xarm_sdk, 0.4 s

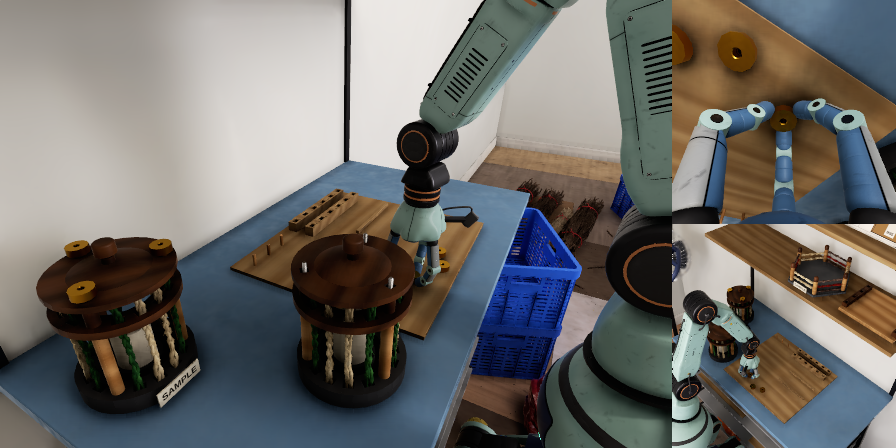R 292 -52 824, 1 0 -100, 0 100 0, 23, tips 0 -19 146, 17 9 146, -17 10 146. Base. Camera 103 558 1258, 44 -77 -47, -87 -50 0
arm.set_servo_cartesian([291.6, -51.6, 824.4, 179.9, 0.3, 179.7])
arm.set_gripper_position(137)
arm.move_thumb(0.0, -19.5, 146.0)
arm.move_index(16.9, 9.5, 146.1)
arm.move_middle(-17.0, 9.7, 145.6)
base.move(0.0, 0.0, 0.0)

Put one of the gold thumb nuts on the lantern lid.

arm.set_servo_cartesian([291.8, -50.9, 829.3, 179.9, 0.3, 180.2])
arm.set_gripper_position(34)
arm.move_thumb(0.0, -1.5, 137.0)
arm.move_index(-6.1, -3.5, 132.1)
arm.move_middle(5.0, -3.3, 132.6)
